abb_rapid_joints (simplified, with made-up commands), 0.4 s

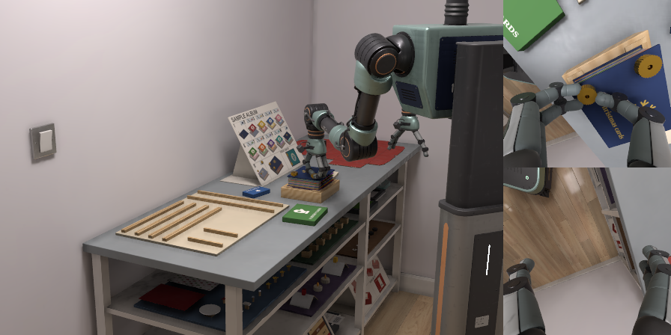R joints 45 2 50 -1 -94 -20, 638 -268 119, 0 -4 -100, 95 32 -1, 126, tips 0 -86 139, 12 85 140, -12 85 140. L joints 21 -6 82 -6 -103 -168, 531 192 87, 0 -1 -100, 98 19 0, 16, tips 0 19 129, 12 -15 131, -12 -13 130. Torso joints 816. Base. Camera -1508 1193 741, 90 -34 -26, -35 -94 0
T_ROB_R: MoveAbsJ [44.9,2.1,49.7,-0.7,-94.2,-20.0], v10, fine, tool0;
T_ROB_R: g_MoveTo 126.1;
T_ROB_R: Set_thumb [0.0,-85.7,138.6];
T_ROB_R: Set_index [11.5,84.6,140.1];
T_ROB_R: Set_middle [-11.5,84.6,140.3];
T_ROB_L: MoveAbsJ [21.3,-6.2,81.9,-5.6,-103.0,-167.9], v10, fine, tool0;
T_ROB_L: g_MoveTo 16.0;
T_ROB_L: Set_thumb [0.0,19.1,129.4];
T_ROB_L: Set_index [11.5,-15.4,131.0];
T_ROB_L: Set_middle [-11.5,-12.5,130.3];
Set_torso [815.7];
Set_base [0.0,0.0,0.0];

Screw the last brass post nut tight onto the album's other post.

T_ROB_R: MoveAbsJ [44.9,2.1,49.7,-0.8,-94.2,-20.0], v10, fine, tool0;
T_ROB_R: Set_thumb [0.0,-86.2,138.5];
T_ROB_R: Set_index [11.5,84.9,140.4];
T_ROB_R: Set_middle [-11.5,84.9,140.5];
T_ROB_L: MoveAbsJ [21.2,-6.2,82.1,-5.9,-103.1,-161.0], v10, fine, tool0;
T_ROB_L: g_MoveTo 19.0;
T_ROB_L: Set_thumb [0.0,21.2,129.5];
T_ROB_L: Set_index [11.5,-17.6,131.1];
T_ROB_L: Set_middle [-11.5,-14.7,130.4];
Set_base [0.1,-0.1,0.0];
